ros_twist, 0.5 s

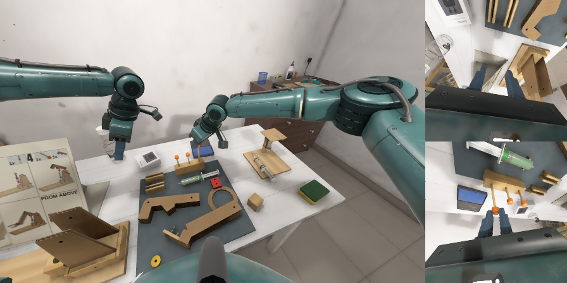R 559 61 159, 31 38 -87, -78 63 0, 14. L 440 282 226, -14 38 -91, -94 -34 0, 42. Base. Head 0 38. Camera 116 0 515, 79 0 -62, 0 -100 0

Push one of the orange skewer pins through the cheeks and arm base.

right_twist: {linear: {x: -0.017, y: -0.047, z: 0.055}, angular: {x: -0.36, y: -0.21, z: 0.34}}
right_gripper: {position: 0.000}
left_twist: {linear: {x: 0.000, y: 0.000, z: 0.000}, angular: {x: 0.00, y: 0.00, z: 0.00}}
left_gripper: {position: 0.042}
cmd_vel: {linear: {x: 0.000, y: 0.000}, angular: {z: 0.000}}
head: {pan: 0.00, tilt: 0.00}
